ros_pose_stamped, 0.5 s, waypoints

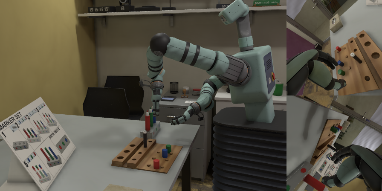R 388 130 96, 90 28 -34, -30 95 0, 44, tips 13 11 104, 20 67 105, 6 68 105. L 420 267 172, 1 0 -100, 52 -85 1, 38, tips 13 -14 105, 20 -64 105, 6 -64 105. Base. Camera -231 1540 610, 48 -85 -24, -88 -48 -3
right_pose: {position: {x: 0.3883, y: 0.1296, z: 0.0959}, orientation: {x: -0.125, y: 0.810, z: 0.087, w: 0.566}}
right_gripper: {position: 0.0440}
right_thumb: {thumb_x: 0.0127, thumb_y: 0.0109, thumb_z: 0.1041}
right_index: {index_x: 0.0195, index_y: 0.0674, index_z: 0.1052}
right_middle: {middle_x: 0.0057, middle_y: 0.0677, middle_z: 0.1054}
left_pose: {position: {x: 0.4195, y: 0.2669, z: 0.1720}, orientation: {x: 0.963, y: 0.270, z: 0.005, w: 0.003}}
left_gripper: {position: 0.0377}
left_thumb: {thumb_x: 0.0128, thumb_y: -0.0140, thumb_z: 0.1047}
left_index: {index_x: 0.0195, index_y: -0.0643, index_z: 0.1051}
left_middle: {middle_x: 0.0055, middle_y: -0.0643, middle_z: 0.1055}
base: {forward: 0.0000, left: 0.0000, turn_left: 0.000}

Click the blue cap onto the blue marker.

right_pose: {position: {x: 0.3883, y: 0.1296, z: 0.0958}, orientation: {x: -0.124, y: 0.810, z: 0.088, w: 0.566}}
right_gripper: {position: 0.0442}
right_thumb: {thumb_x: 0.0127, thumb_y: 0.0108, thumb_z: 0.1041}
right_index: {index_x: 0.0195, index_y: 0.0673, index_z: 0.1051}
left_pose: {position: {x: 0.3420, y: 0.3450, z: 0.1245}, orientation: {x: 0.916, y: 0.402, z: 0.001, w: -0.001}}
left_gripper: {position: 0.0390}
left_thumb: {thumb_x: 0.0129, thumb_y: -0.0138, thumb_z: 0.1047}
left_index: {index_x: 0.0205, index_y: -0.0649, index_z: 0.1060}
left_middle: {middle_x: 0.0055, middle_y: -0.0644, middle_z: 0.1055}
base: {forward: 0.0000, left: -0.0004, turn_left: 0.000}
